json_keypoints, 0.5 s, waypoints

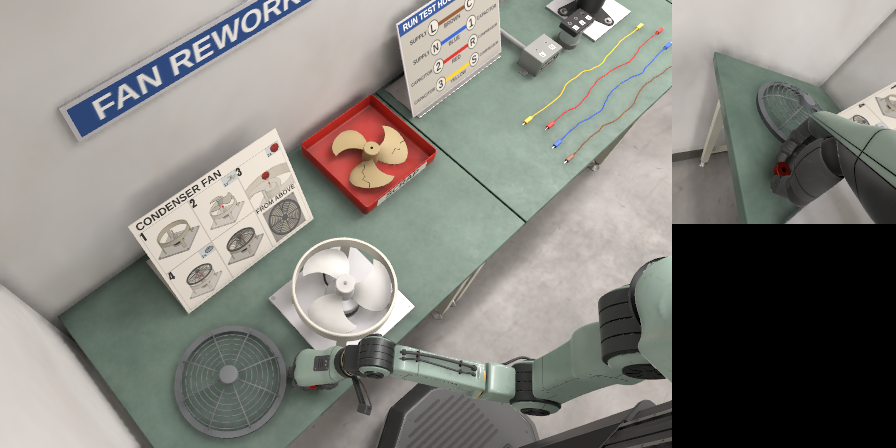R 418 335 14, 0 0 -100, 71 70 0, 19, tips 20 37 148, 28 75 150, 5 75 150, -16 70 146. Base. Camera 204 535 1406, 33 -33 -89, -64 -77 5
{"arm": {"points": [418.3, 334.8, 134.0, 404.0, 321.1, 14.0, 431.9, 348.8, 14.0], "thumb": [19.8, 36.7, 148.0], "index": [27.8, 75.0, 149.9], "middle": [4.9, 75.3, 149.6], "ring": [-15.8, 69.8, 145.8]}, "base": [0.0, 0.0, 0.000]}

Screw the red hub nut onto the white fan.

{"arm": {"points": [418.1, 334.9, 223.0, 411.0, 325.2, 103.0, 425.6, 344.4, 103.0], "thumb": [20.7, 50.6, 144.0], "index": [27.2, 65.4, 147.1], "middle": [5.7, 70.8, 147.7], "ring": [-15.8, 69.6, 145.8]}, "base": [0.1, 0.0, 0.001]}
